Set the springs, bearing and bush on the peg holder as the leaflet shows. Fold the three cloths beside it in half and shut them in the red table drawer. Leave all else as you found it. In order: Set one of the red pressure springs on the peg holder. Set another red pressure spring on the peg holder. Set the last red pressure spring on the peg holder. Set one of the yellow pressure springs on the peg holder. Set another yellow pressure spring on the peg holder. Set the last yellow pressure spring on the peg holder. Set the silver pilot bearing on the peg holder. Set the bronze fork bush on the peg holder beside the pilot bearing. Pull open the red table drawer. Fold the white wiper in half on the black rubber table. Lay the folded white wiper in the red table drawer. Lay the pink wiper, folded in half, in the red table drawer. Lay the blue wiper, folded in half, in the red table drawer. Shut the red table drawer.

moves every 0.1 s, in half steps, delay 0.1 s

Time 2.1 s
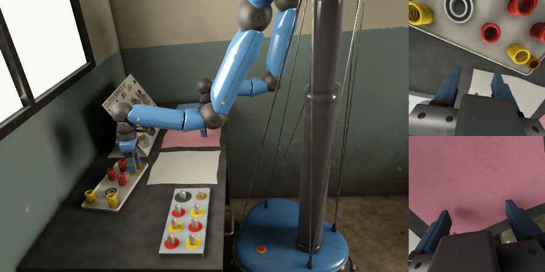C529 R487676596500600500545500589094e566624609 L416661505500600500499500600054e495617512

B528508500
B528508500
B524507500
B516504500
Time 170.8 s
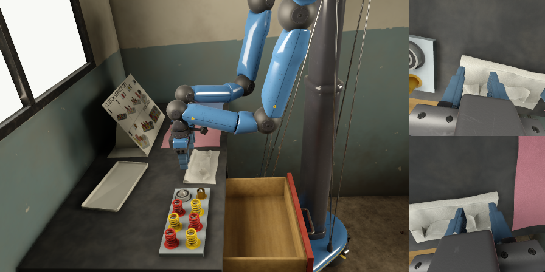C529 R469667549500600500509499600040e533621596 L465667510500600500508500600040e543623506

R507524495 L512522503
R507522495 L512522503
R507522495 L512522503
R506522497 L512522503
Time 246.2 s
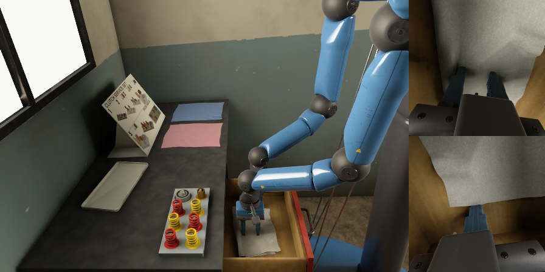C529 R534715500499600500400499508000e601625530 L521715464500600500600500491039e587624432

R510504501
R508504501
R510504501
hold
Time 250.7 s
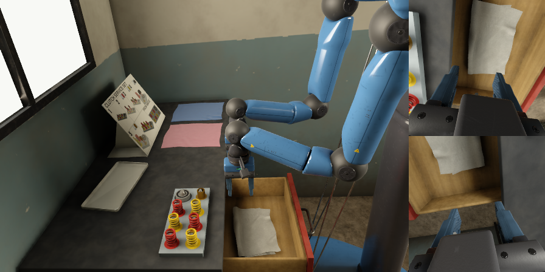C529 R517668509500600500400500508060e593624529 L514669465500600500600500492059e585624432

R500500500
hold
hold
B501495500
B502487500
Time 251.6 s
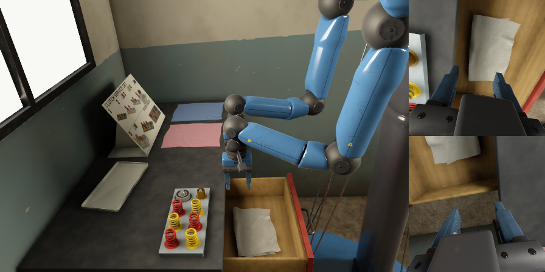C529 R516668519500600500400500508060e592624538 L512669475500600500600500492059e584624441

B509448500
B510444500
L502498500 B511439500
B512436500
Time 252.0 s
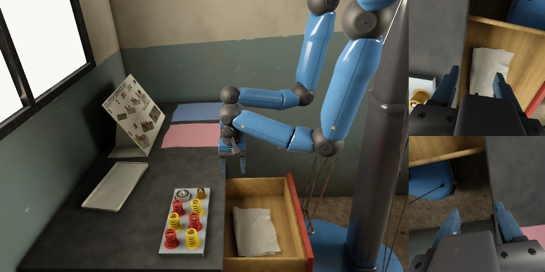C529 R513668544500600500400500508060e589624561 L510669500500600500600500492059e582624464

B512434500
B513434500
B513434500
B512437500
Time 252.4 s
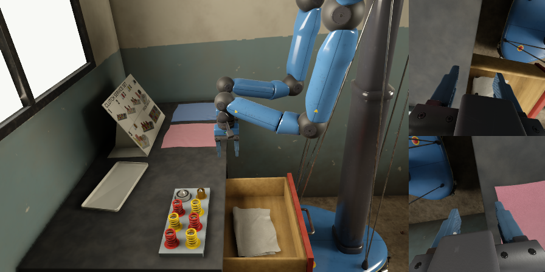C529 R510668574500600500400500508060e586624591 L507669530500600500600500492059e579624494

B511440500
B510444500
B509450500
B508457500
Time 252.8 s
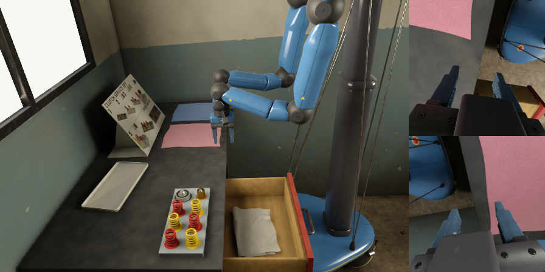C529 R508668601500600500400500508060e584624618 L504669557500600500600500492059e576624521

B507464500
B505472500
B504481500
B502490500
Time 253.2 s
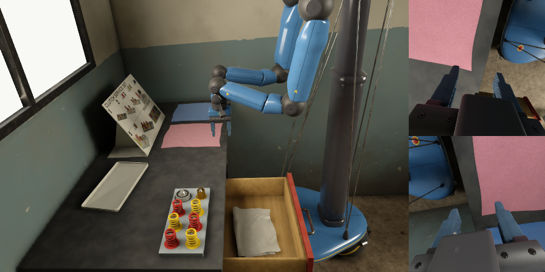C529 R506669616500600499400501508060e582624635 L503669572500600500600500492059e574624538

hold
hold
hold
hold
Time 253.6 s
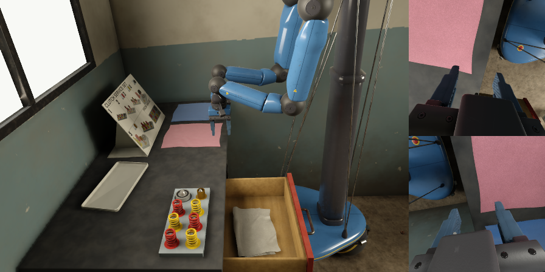C529 R506668617500600500400500508060e582624638 L503669573500600500600500492059e574624541

hold
hold
hold
hold
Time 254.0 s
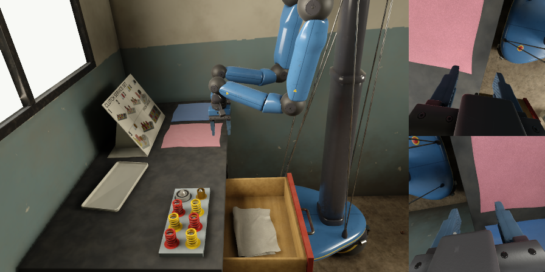C529 R506668617500600500400500508060e582624638 L502669573500600500600500492059e574624541

hold
R490500501500500500496 L490500501500500500496
R478500504 L478500504
R464500505 L464500505
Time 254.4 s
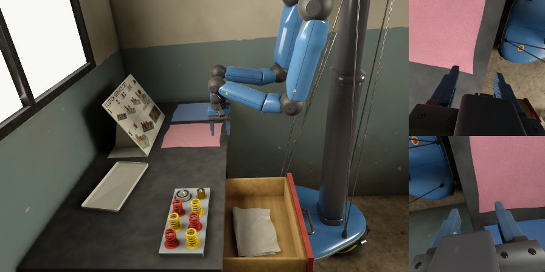C529 R505668617500600500400500508060e581624638 L501669573500600500600500492059e573624541

R452502506 L452500506
R440502507 L440502507
R434502507 L432502508
R431502510 L431502510
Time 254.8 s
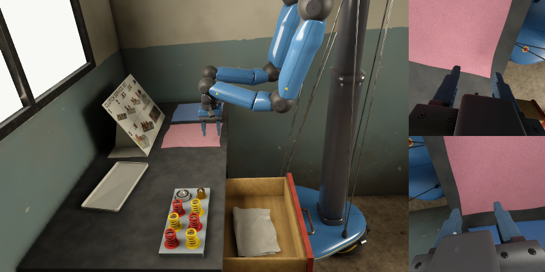C529 R493669619501600500400501508056e572622636 L490669575500600500600500492055e565622544

R431502510 L431500510
R431502510 L431500510
R432504508 L433502510
R446510506 L446510506
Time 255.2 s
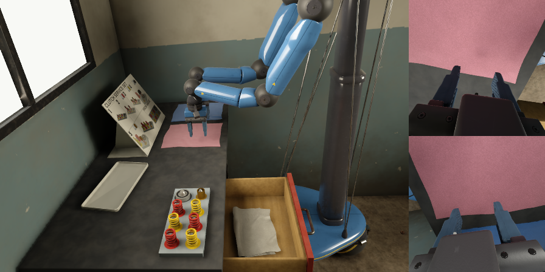C529 R478670621501600500400501508056e558616635 L474670577501600500600499492055e550616548

R462516505 L462516503
R478516502 L478516502
R490512501 L488512501
R496506500 L496506500
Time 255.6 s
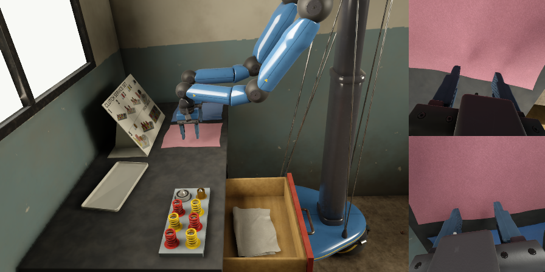C529 R470673621501600500400501508056e549611634 L466673578501600500600499492055e542611551

L500502500
hold
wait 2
R500504500 L500504500
R502508502 L500508502
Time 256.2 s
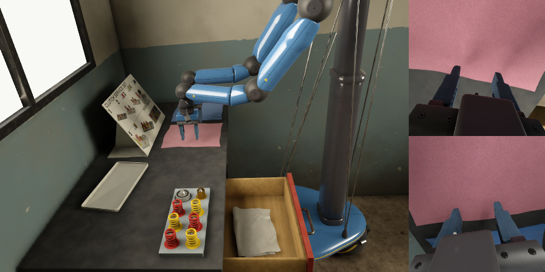C529 R470674621500600500400500508056e548611634 L466674578500600500600500492055e541611551

R502514502 L500514504
R502520502 L500518504
R502520504 L498520502
R502518504 L498518502
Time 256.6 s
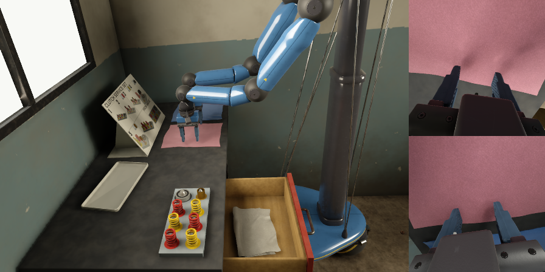C529 R470677622501600500400501508056e548611634 L466677578500600500600500492055e541610551

R502514502 L500512502
R500508500 L500506502
R500502500
hold
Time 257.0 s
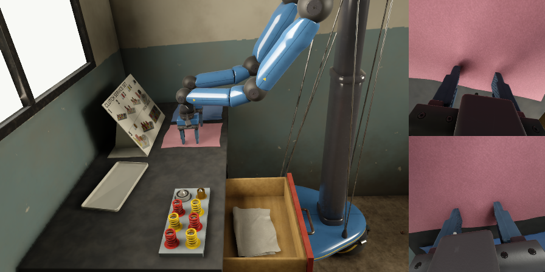C529 R470680622500600500400500508056e548611634 L466680579500600500600500492055e540610552

hold
L500500500
hold
R502500500
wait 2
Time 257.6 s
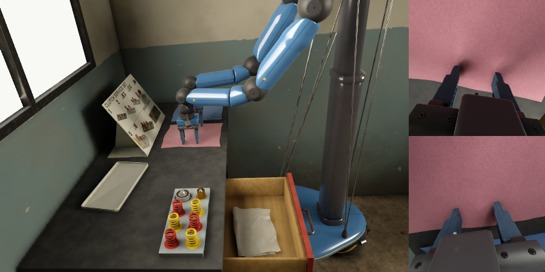C529 R470680622500600500400500508056e549611634 L466680579500600500600500492055e540610552

hold
L500500500
R500502500 L500502500
L500504500
L500504500
R502502500 L502504500
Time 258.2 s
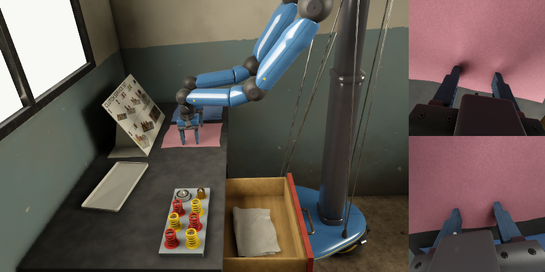C529 R470681622500600500400500508056e548611634 L466681579500600500600500492055e540610552

L502506500
R500502500
R498504500
hold
hold
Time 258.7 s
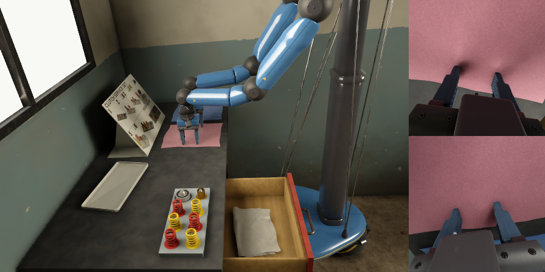C529 R471681622500600500400500508056e548611634 L466681579500600500600500492055e540610552

hold
R500504500
hold
hold
R500506500500500500500
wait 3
R500504500500500500497 L502506500500500500497
hold
hold
R500504500500500500497
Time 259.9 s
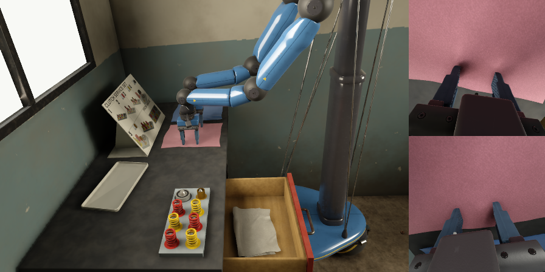C529 R471681622500600500400500508054e549611634 L466681579499600500600501492055e540610552

hold
R498504500500500500497 L500504500500500500497
hold
R500504500500500500497 L500506500502500500497
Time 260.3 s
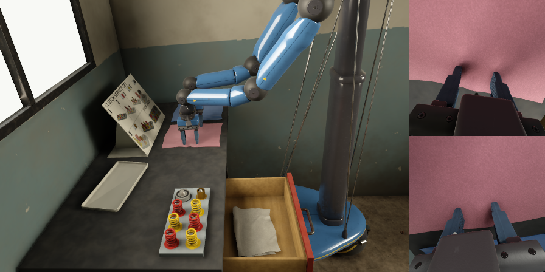C529 R471681622500600500400500508048e549611634 L466681579500600500600500492050e540610552

hold
R500504500500500500497 L500504500500500500497
hold
R498504502500500500497 L500506500500500500497
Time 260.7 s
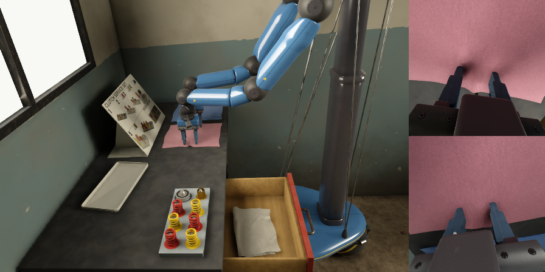C529 R471681622500600500400500508043e549611634 L466681579500600500600500492045e540610552

hold
R500504500500500500497 L500506500500500500497
hold
R500506500500500500497 L500504500500500500497
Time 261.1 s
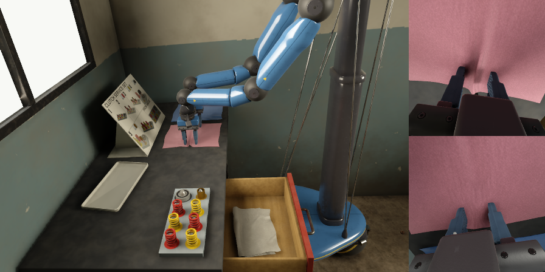C529 R471681622500600500400500508038e549611634 L466681579500600500600500492041e540610552

hold
R498504500500500500497 L500506500500500500497
hold
R500504500500500500497 L500506500500500498497
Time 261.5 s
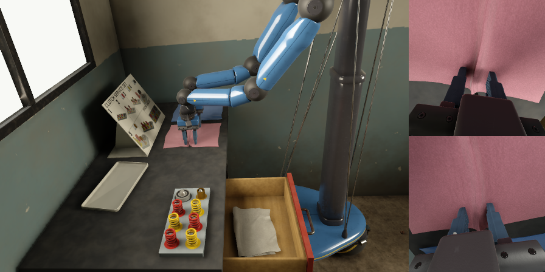C529 R471681622500600501400500508033e549611634 L466681579499600500600501492036e540610552

hold
R500504500498500500497 L500506500502500500497
hold
R500506500500500500497 L502506500500500500497
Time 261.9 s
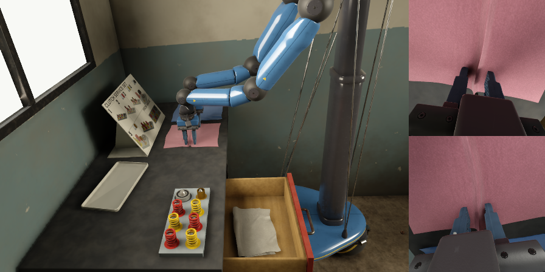C529 R471681622500600500400500508028e549611634 L466681579500600500600500492031e540610552

hold
R498504502500500500497 L500506500500500498497
hold
R498504500500500500497 L500508500500500500497
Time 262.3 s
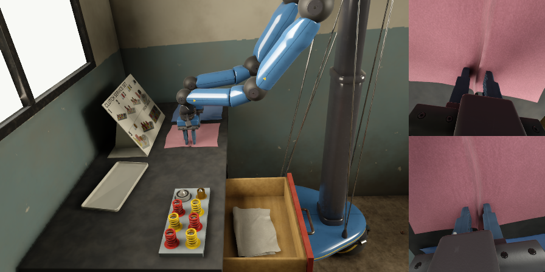C529 R471681622500600500400500508023e549611634 L466681579500600500600500492025e540610552

hold
R498504500500500500497 L502506500500500500497
hold
R500504500500500500497 L502506500500500498497
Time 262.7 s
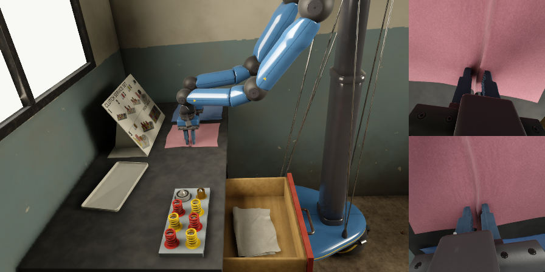C529 R471681622500600500400500508018e549611634 L466681579499600500600501492020e540610552

hold
R500504500500500500497 L500508500500500500497
hold
R500506500500500500497 L502506498502500500497
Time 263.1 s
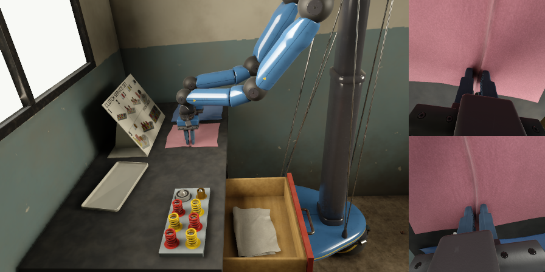C529 R471681622500600500400500508013e549611634 L466681579499600500600501492016e540610552

hold
R498504500500500500497 L502508500500500498497
hold
R500504502500500500497 L502506500500500500497
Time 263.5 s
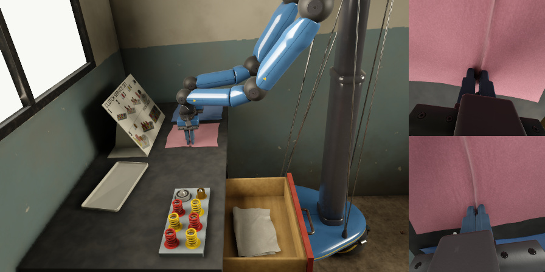C529 R471681622500600500400500508005e549611634 L466681579500600500600500492011e540610552

hold
L502506500500500498497
hold
R500506500
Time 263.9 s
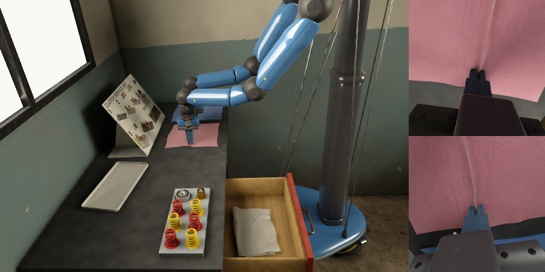C529 R471681622500600500400500508002e549611634 L466681579500600500600500492002e540610552

R500506500500500500508
hold
L500506500500500500508
hold
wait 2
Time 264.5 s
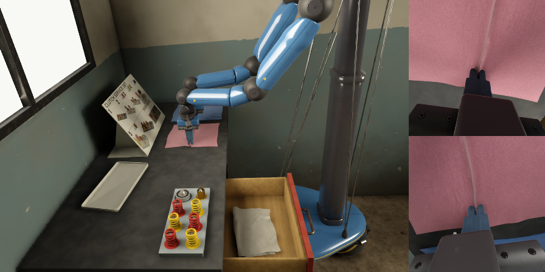C529 R471681622499600500400499508003e549611634 L466681579499600500600501492002e540610552

hold
hold
hold
R500504500500500498490 L500506500500500498490
hold
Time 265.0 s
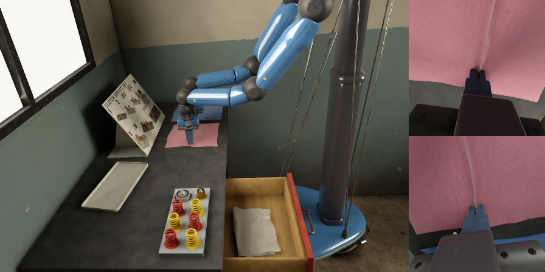C529 R471681622500600500400500508003e549611634 L466681579500600500600500492002e540610552

hold
hold
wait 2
R500498500 L500500500
R500490500 L500490500
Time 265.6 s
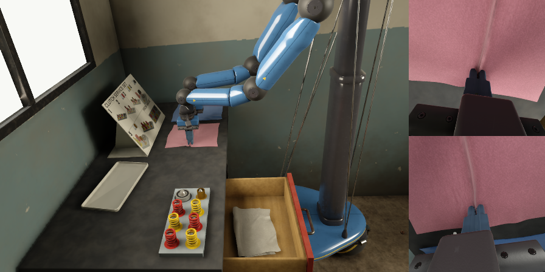C529 R471681622500600500400500508002e549611634 L466681579500600500600500492002e540609552

R498476500 L500476498
R500464500 L502464498
R502454500 L504456500
R502450502500500502500 L504450500500500502500
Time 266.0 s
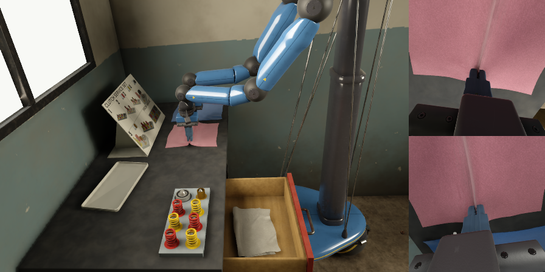C529 R470675622500600500400500508002e549612634 L466675579500600500600500492002e541610552

R502448502 L504448500
R504448500500500504500 L504450500500500504500
R504450500501500508500 L504450500501500508500
R504450500501500510500 L508450499501500510500
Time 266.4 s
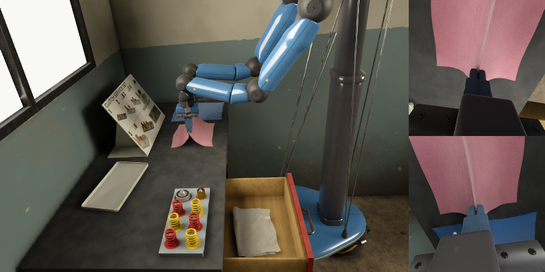C529 R471663622497600500400497508002e551613635 L466664579497600500600503492002e543611551

R506448500501500510500 L512450499501500510500
R510452499501500510500 L512452499501500510500
R514456499501500510500 L516456499501500510500
R518462499501500510500 L522462498501500510500
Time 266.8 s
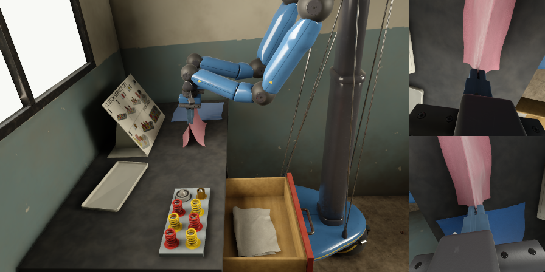C529 R473652622489599501401489508002e555615635 L469653578489599501599511492002e547614550

R528470498501500508500 L530470496501500508500
R536474497501500508500 L538476495500500506500
R544480496502500506500 L544480496498500506500
R548484496502500506500 L548484496498500506500
